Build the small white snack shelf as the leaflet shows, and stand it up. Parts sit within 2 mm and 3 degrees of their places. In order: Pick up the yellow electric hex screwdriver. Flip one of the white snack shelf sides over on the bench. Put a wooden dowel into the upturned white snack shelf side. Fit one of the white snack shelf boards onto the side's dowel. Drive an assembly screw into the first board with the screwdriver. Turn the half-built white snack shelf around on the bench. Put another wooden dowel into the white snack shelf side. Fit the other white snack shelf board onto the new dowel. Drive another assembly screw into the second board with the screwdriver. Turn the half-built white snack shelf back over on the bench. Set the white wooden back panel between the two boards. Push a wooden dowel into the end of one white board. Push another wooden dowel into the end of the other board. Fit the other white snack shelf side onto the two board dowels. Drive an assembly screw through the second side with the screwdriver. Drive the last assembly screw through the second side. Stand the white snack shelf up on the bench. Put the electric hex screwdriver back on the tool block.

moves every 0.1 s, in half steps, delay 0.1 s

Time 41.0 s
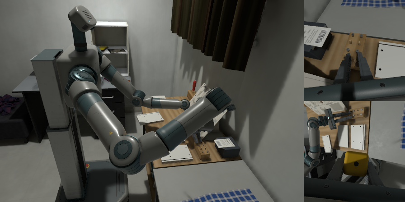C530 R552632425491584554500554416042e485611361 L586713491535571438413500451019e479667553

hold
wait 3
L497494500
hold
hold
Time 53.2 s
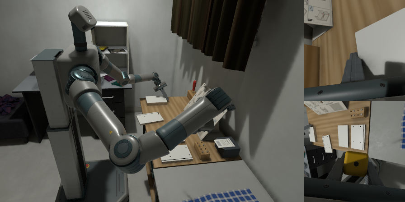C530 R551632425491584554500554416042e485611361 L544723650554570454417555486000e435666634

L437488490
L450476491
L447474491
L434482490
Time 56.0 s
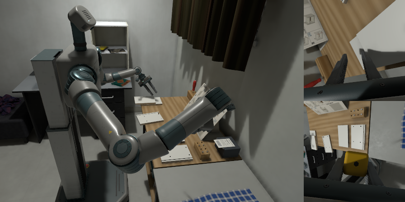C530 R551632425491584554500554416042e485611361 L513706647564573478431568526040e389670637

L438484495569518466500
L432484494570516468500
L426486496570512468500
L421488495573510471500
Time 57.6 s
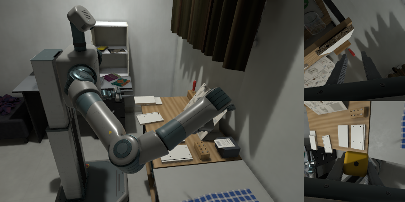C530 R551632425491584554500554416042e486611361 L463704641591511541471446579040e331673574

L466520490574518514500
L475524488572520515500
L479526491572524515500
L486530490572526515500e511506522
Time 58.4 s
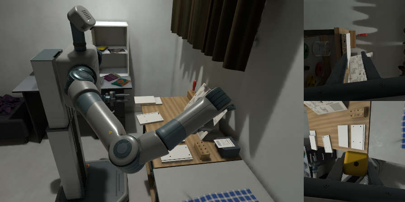C530 R551632425491584554500554416042e486611361 L456715637598500520498400508040e334675574

hold
L501506502
L498500501500500500500
hold
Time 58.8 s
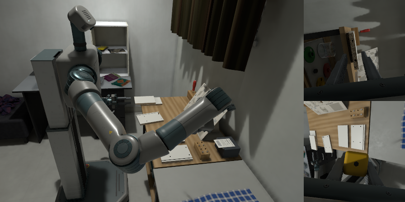C530 R552632425491584554500554416042e486611361 L458721637599500517500400500040e339679576

L498500501
L502500503
L525500504
L551500510
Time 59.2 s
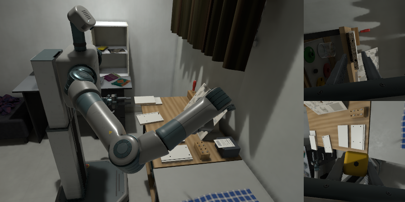C530 R551632425491584554500554416042e486611361 L459721638599500517500400500040e339679576

L568500513
L571500514
L570502512
L562500512
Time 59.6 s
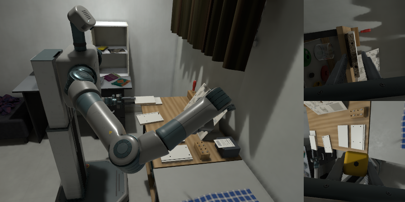C530 R552632425491584554500554416042e486611361 L471721639599500516500400500040e345682580

L543500509
hold
L504500502
L498498501
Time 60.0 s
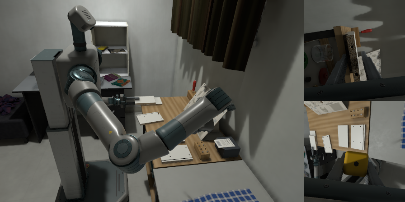C530 R551632425491584554500554416042e486611361 L478722641599500517500400500040e351685583

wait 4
L498500504
hold
hold
hold
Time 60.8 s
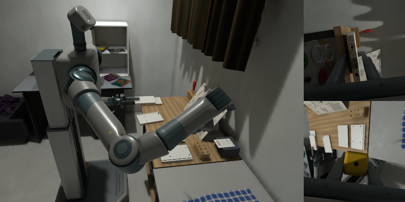C530 R551632425491584554500554416042e486611361 L478722641599500517500400500040e351685583

L498498501500500500460
hold
hold
hold
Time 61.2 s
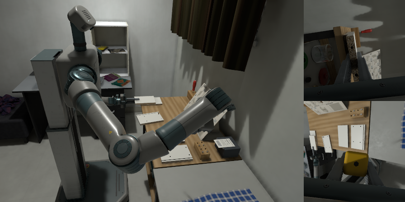C530 R551632425491584554500554416042e486611361 L478721641599500517500400500015e351685583

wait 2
L498494501
L499470498502502499500
L505442494506506498500
L524420476519522496500
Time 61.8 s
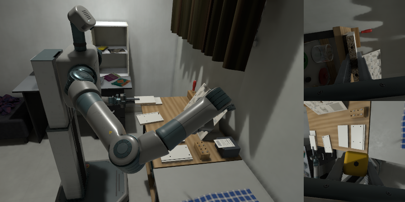C530 R552632425491584554500554416042e486611361 L478719641599501516501400500015e348683585

L545412456535540495500
L556416444545554495500
L556422441548560495500
L552430442548560498500
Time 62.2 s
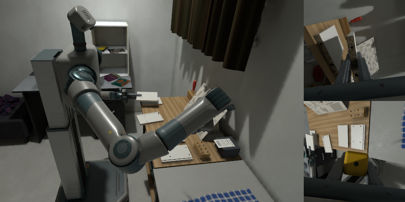C530 R551632425491584554500554416042e486611361 L485706635600499496498402482015e348679598

L545434446549560500500
L540440450552560500500
L537442452553560502500
L532448455552558505500
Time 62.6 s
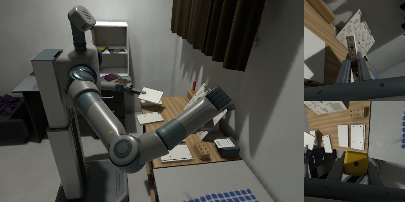C530 R551632425491584554500554416042e486611361 L495693623589508455484413453015e358664631

L532450458552556505500
L530452459551556503500
L531452461552556500500
L531454464550554499500
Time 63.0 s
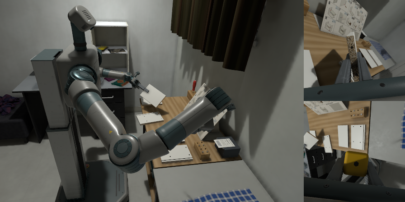C530 R551632425491584554500554416042e485611361 L500686616571527435469429437015e370650648

L532454465548550498500e607430559
L531456468544544496500e601468532
L534458469541540496500e596500511
L537460469540538494500e599512501
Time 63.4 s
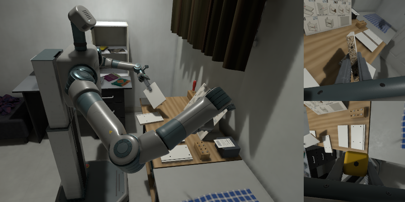C530 R552632425491584554500554416042e485611361 L507679610548549427447450431015e389636661

L540460467539536492500
L545462466537536491500
L548464464537534491500
L554472462540534494500
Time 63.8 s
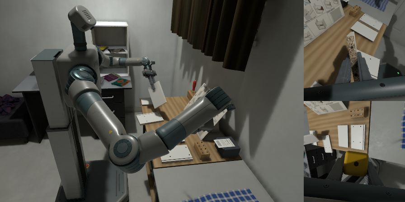C530 R551632425491584554500554416042e485611361 L514673604533566433430469436015e408637661

L557478460543534494500
L563490458549536497500
L569506456556536502500
L572524457562536508500
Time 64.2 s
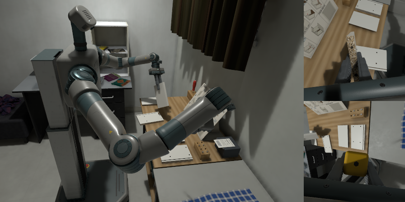C530 R552632425491584553500554416042e485611361 L524670597521583448416487447015e432638656

L572542459566532514500
L563554465565526516500
L551562472555518515500e622472419
L533560481537512511500e581472445
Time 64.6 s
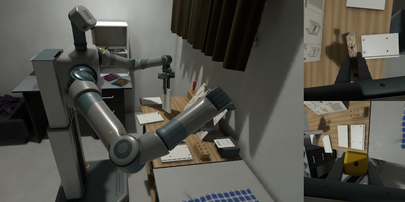C530 R552632425491584554500554416042e485611361 L537677590505598482407498462015e462636641

L515550494519506506500e541484471
L503542500
L497536502
L496530501499500498500
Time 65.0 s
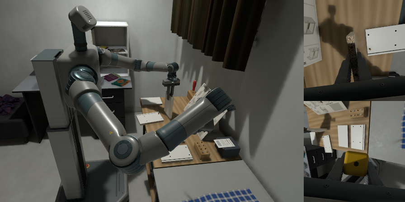C530 R552632425491584554500554416042e485611360 L542687587499600500406499467015e472633634

hold
hold
L498498501500500500500
hold
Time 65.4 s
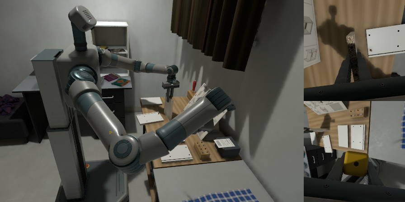C530 R552632425491584554500554416042e485611361 L542691587500600499406500467015e471635634

hold
hold
L497500502500500500540
L497500502500500500540
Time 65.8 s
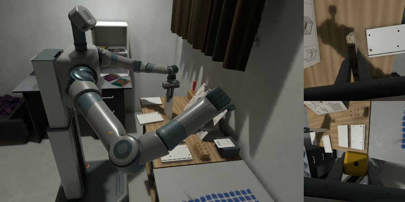C530 R552632425491584554500554416042e485611361 L542691587499600499406499467015e471635634

L497500502500500500540
L498498501500500500515
hold
hold
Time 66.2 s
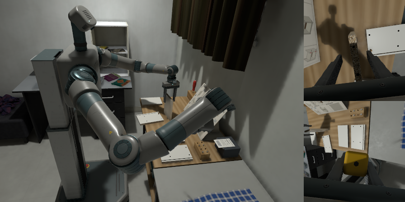C530 R552632425491584554500554416042e485611361 L542691587499600500406499467070e471635634

hold
hold
L496498501495500496500
L496494501483500493500
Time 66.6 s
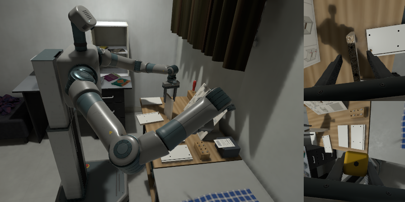C530 R552632425491584554500554416042e485611361 L542691587499600500406499467070e472635634

L496492498468500489500
L498494497454500483500
L499500496447500481500
L499506496445500480500
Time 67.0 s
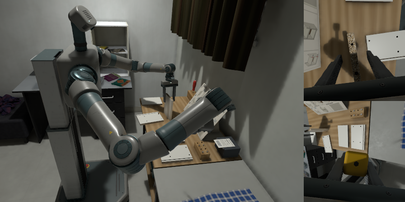C530 R552632425491584554500554416042e485611361 L542690586507598479405500467070e464637639

L499512496445500480500
L499518496446500482500
L502522496446500479500
L500524497446500479500
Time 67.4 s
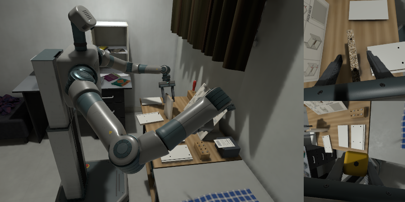C530 R551632425491584554500554416042e485611361 L542693585517584448405499468070e451643645

L499526498445498480500
L500528500446498482500
L500530500446498482500
L498530501446498479500
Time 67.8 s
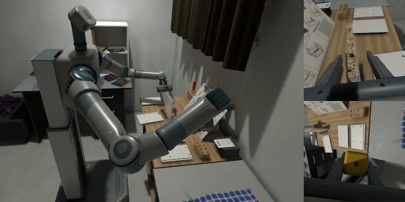C530 R551632425491584554500554416042e485611361 L542698585526559424405499468070e440653644

L497528500446500479500
L497526502446500479500
L498524504447500481500
L496522505447500481500
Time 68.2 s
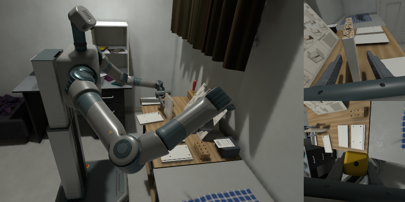C530 R551632425491584554500554416042e485611361 L542703585531527409405500468070e439665634

L496516505454500483500
L496508501471500491500
L497500500
hold
